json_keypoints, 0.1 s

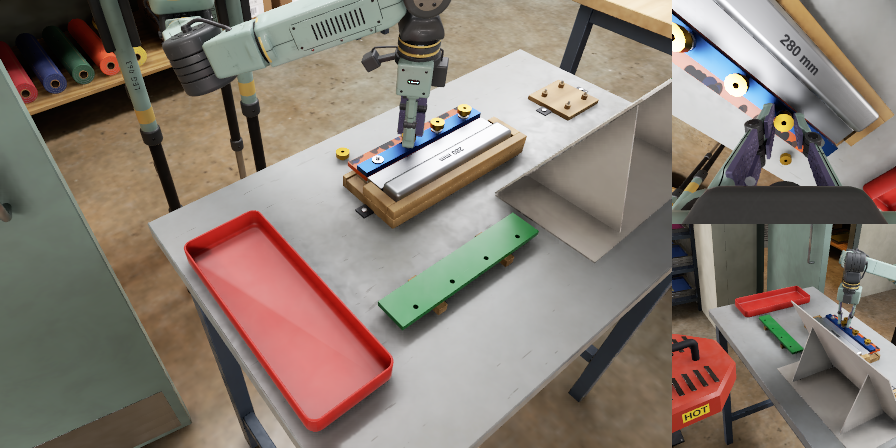R 747 242 74, 0 0 -100, 78 -63 0, 24. Base. Camera 1336 -186 603, -62 30 -73, 45 89 -1
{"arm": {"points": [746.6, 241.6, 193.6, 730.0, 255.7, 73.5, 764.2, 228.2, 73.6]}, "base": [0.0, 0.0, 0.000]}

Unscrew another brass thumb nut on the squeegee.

{"arm": {"points": [745.8, 242.0, 193.5, 732.4, 253.1, 73.5, 760.1, 231.7, 73.6]}, "base": [0.1, -0.1, 0.000]}
